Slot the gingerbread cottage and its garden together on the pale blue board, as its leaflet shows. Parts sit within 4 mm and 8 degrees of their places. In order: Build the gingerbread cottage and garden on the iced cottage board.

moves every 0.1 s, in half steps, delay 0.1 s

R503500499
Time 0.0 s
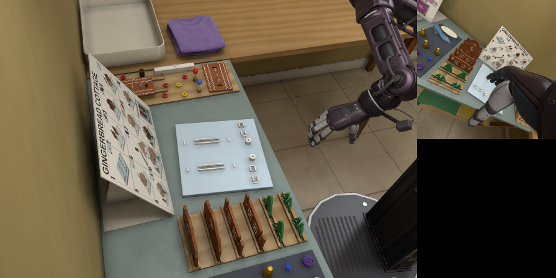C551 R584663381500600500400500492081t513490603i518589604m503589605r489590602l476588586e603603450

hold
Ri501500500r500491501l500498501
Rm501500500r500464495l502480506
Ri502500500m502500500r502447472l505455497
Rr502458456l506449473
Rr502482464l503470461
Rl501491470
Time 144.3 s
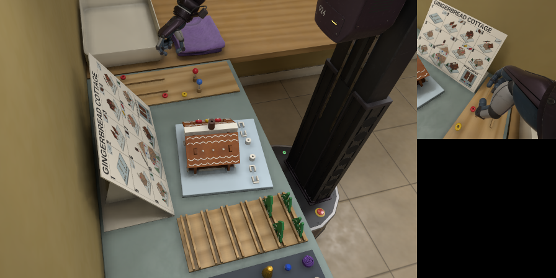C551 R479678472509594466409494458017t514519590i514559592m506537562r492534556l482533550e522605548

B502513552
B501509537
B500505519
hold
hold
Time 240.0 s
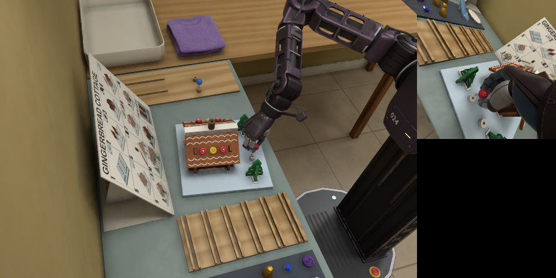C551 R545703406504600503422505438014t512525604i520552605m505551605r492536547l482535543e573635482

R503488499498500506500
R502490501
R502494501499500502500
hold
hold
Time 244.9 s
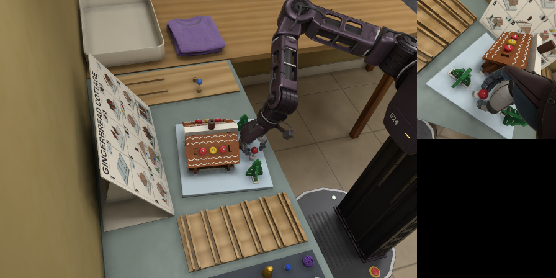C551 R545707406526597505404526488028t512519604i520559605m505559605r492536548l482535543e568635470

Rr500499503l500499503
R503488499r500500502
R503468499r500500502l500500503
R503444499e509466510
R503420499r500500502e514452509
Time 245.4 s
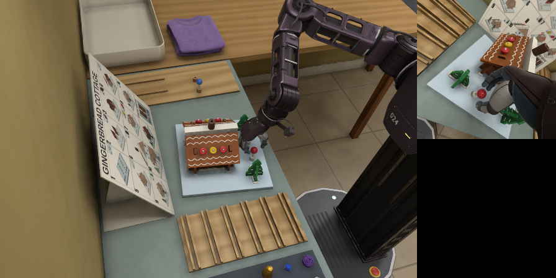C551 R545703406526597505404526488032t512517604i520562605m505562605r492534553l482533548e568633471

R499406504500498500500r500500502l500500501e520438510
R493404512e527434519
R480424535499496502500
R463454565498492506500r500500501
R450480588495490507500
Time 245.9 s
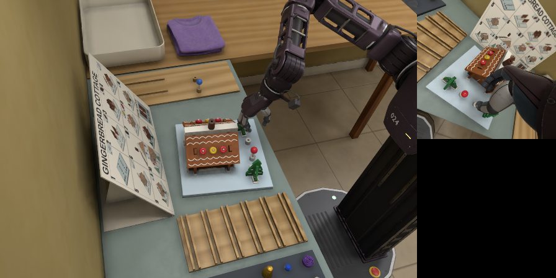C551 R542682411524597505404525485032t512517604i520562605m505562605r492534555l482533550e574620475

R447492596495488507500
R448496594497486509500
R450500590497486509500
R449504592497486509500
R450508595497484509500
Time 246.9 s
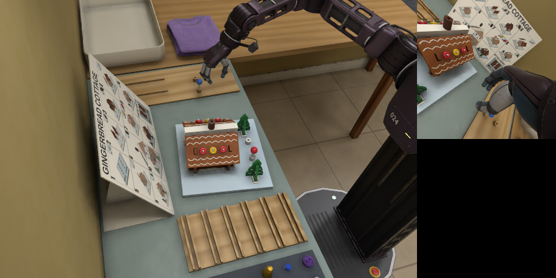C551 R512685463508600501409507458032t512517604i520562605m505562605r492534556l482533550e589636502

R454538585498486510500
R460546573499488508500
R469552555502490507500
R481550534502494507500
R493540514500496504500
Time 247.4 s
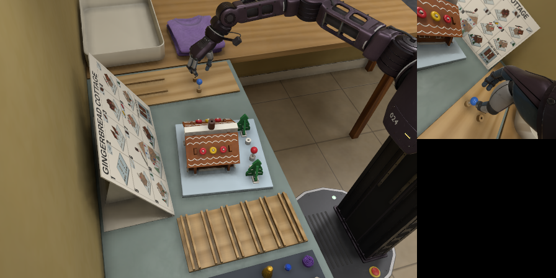C551 R502696480502600501413502450032t512517604i520562605m505562605r492534556l482533550e587642500

R500526504
hold
hold
hold
R503512497
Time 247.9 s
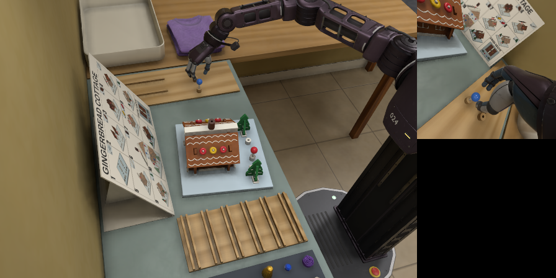C551 R502701481501600501414501449032t512517604i520562605m505562605r492534556l482533550e586645499

R503524497499500502500
R503530497
R503526499
R503518497
R503510497
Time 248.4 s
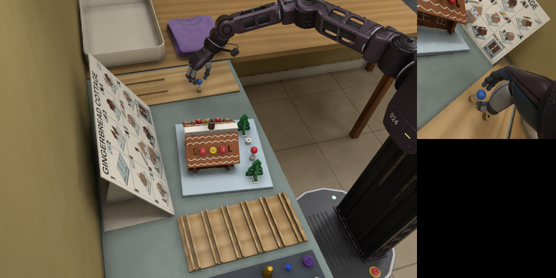C551 R502707481500600500414500449032t512517604i520562605m505562605r492534556l482533550e585647499

hold
R503500499
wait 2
Rt500504501i500494500m500495500
hold
Rt500504500i500494500m500495500
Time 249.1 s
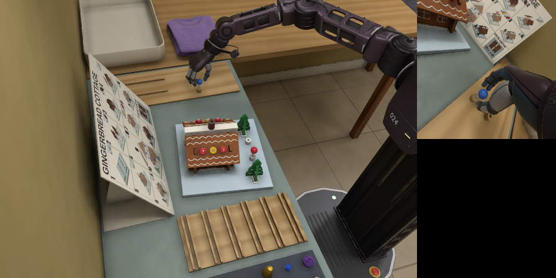C551 R502708481500600500414500449030t512518604i520560606m505561605r492534556l482533550e585648499

Rt500505500i500494500m500495500
Rt500505500i500494500m500495500
Rt500504500i500494500m500495500
Rt501500500i500499500m500495500
Rt501506498i499497499m500499499
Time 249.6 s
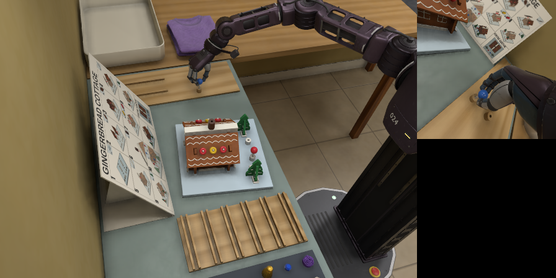C551 R502708481500600500414500449017t512523605i521552606m505553606r492534556l482533550e585648499

Rt501512497i499496498m500498498r500500498l501500498
Ri499495498
Rm500496498r500500497
Rl501500498
Rr500500498
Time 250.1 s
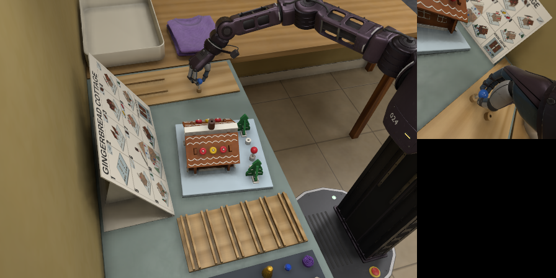C551 R502708481500600500414500449015t512524605i520551605m505553605r492534553l482533548e585648499

Rr500500498l500500498
hold
R501496498r500500498l500500498
R501484498
R503468497r500500498l500501498
R509448488
R517432477500498500500e517464513
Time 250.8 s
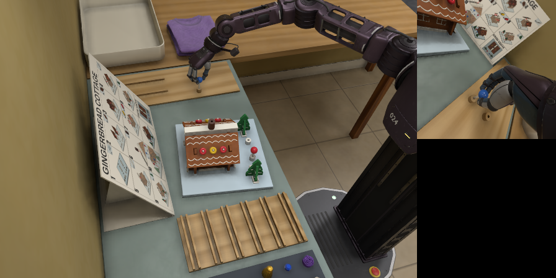C551 R502705481500600500414500449015t512524605i520551605m506553605r492533549l482533544e586647500

R532428454500496500500r500501499l500501499
R548436435500496500500
R558452419500494500500
R562464412501494498500
R564474407501494498500r499501499
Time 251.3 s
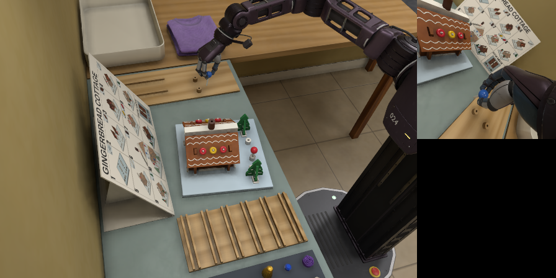C551 R512689466499600500416500446015t512524605i520551605m506553605r492534548l482535543e593639505

R565482405501494498500
R564490407498492499500e499486497
R567496405498492499500
R567504405501494498500
R567512405501494498500
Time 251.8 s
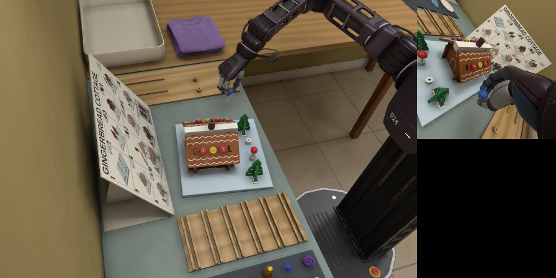C551 R527685444499600501419500442015t512524605i520551605m506553605r491535547l482535543e593636505

R563522410499494497500
R555534420498494499500
R540550444
R521558472
R508552490
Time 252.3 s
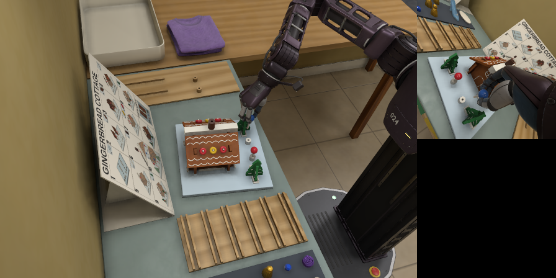C551 R542693423500600501421500438015t512524605i520551605m506553605r491535547l482535543e586637499

R503536497e495508496
R503518499
hold
R501500498
hold
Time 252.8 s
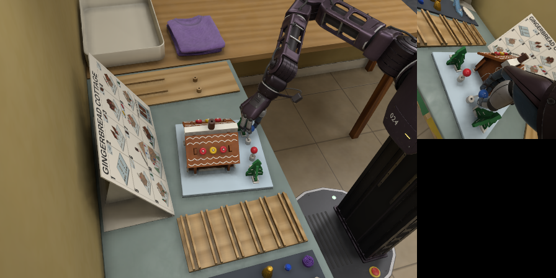C551 R543701422500600501421500438015t512524605i520551605m506553605r491535547l482535543e584639497

hold
hold
R503500499503506497500
R501500496504514495500
R500500496505518493500
R500500496505520491500
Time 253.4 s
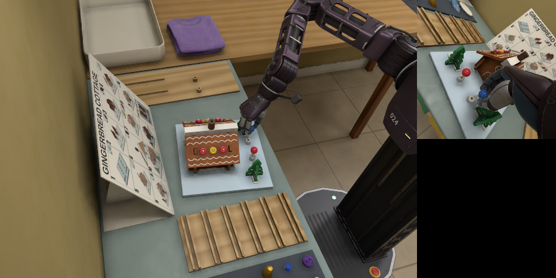C551 R543701422503600503417504445015t512524605i520551605m506553605r491535547l482535543e582639496

R501500496508520490500
R501498496507520492500
R500498496505518493500
R499500497504514495500
R501500498503508497500
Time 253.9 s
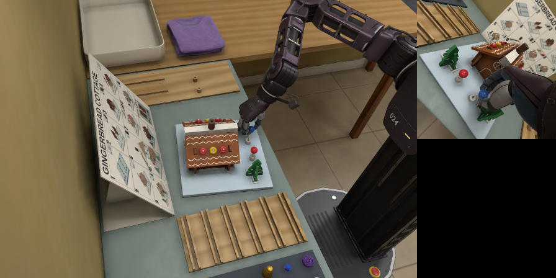C551 R543701422511599506410512458015t512524605i520551605m506553605r491535547l482535543e580637492

hold
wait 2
R503502499
R503506499501500498500
R501510498501500496500
R501510498
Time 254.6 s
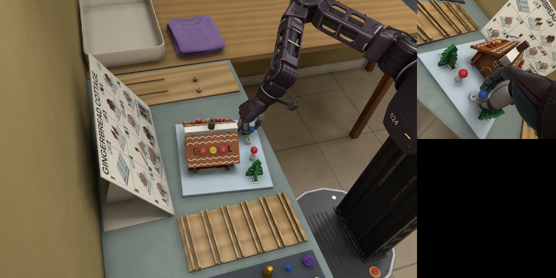C551 R543702422512599507409514461015t512524605i520551605m506553605r491535547l482535543e579637491

R501510498
R503510499
R503510499
R503508499
R501508498
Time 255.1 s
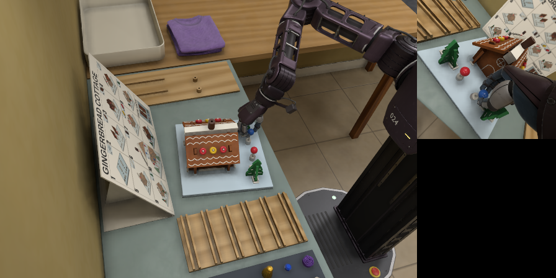C551 R543705422514599507409515461015t512524605i520551605m506553605r491535547l482535543e578638490

R501510498
Rm499497500r500501500
R503502499
hold
hold
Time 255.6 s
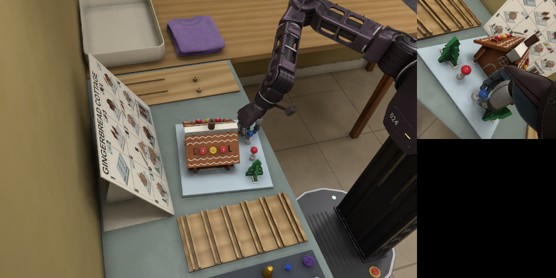C551 R543707422514599507409515461015t512525605i520551605m505553605r491536547l482535543e578639490

hold
hold
hold
R501500498
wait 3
Rt501505499i500498500m500498500
Rt501500500i500499500m500499500
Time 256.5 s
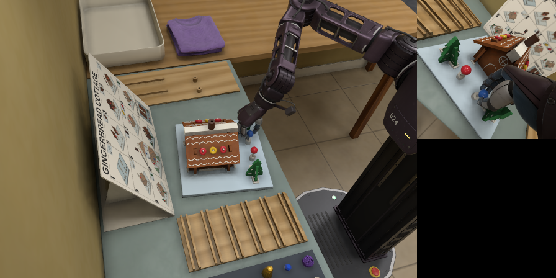C551 R542707422514599507409515461015t512525605i520551605m505553605r491536547l482535543e578639490

Rt500498500i500502500m500502500
Rt500496500i500504500m500505500
Rt500490500i500512500m500511500r500500501l500500501
R503500499t500490500i500513500m500511500r500499504l500499504
Ri499509500r500499503
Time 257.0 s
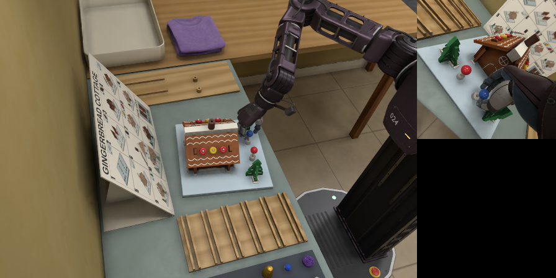C551 R542707422514599507409515461031t512517605i521560606m505561606r491536548l482535543e578640490

Rt500497500r500499505
Rm501501500r500499504l501498503
Rr500499504l501499503
R501488498r500500502
R501470498
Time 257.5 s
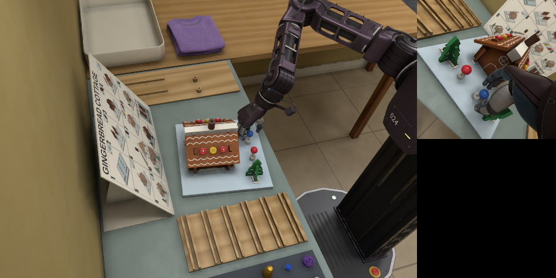C551 R543707422514599507409515461041t512512605i520566606m505566606r492534554l482532548e578640490

R504442500l500500501e510468508
R509418499
R515408501
R522412504
R524428505
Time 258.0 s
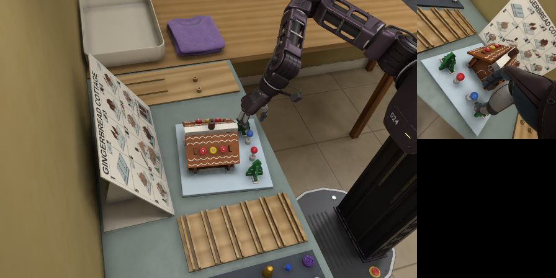C551 R544691422513599507409515461041t512512605i520566606m506566606r492534555l482532550e580632492

R524448505
R518470503
hold
hold
R501500498
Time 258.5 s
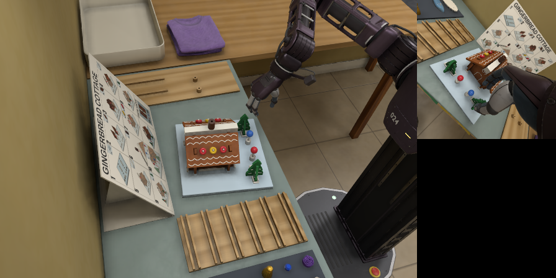C551 R549680423513599507409515461041t512512605i520566606m506566606r492534555l482532550e584628494

hold
hold
hold
hold
hold
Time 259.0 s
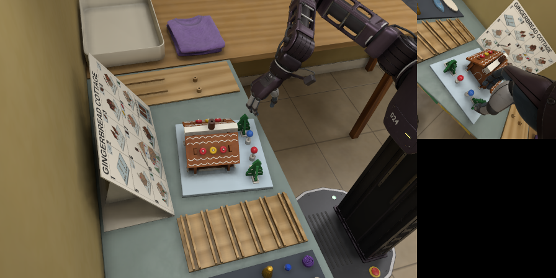C551 R548680423514599507409515461041t512512605i520566606m506566606r492534555l482532550e584628494

hold
hold
hold
hold
hold
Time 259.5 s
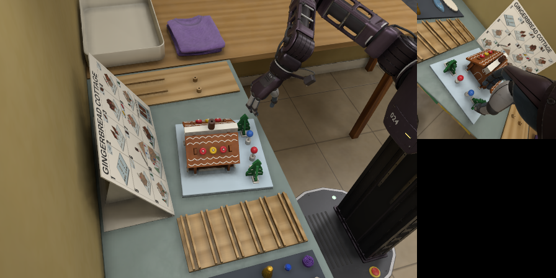C551 R548680423514599507409515461041t512512605i520566606m506566606r492534555l482532550e584628494

done
